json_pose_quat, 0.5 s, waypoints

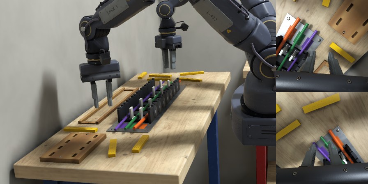R 450 -282 83, 0 0 -100, -82 57 0, 29. L 530 236 83, 0 0 -100, 86 51 0, 29. Base. Camera 42 1360 421, 31 -92 -25, -95 -30 -8
{"right": {"position": [0.450, -0.282, 0.083], "rotation": [0.000, -0.465, 0.885, 0.000], "gripper": 0.029}, "left": {"position": [0.530, 0.236, 0.083], "rotation": [0.000, 0.494, 0.870, 0.000], "gripper": 0.029}, "base": [0.000, 0.000, 0.000]}

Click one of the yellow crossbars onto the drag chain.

{"right": {"position": [0.420, -0.323, 0.083], "rotation": [0.001, -0.124, 0.992, 0.000]}, "left": {"position": [0.578, 0.251, 0.078], "rotation": [-0.002, 0.176, 0.984, 0.002]}}
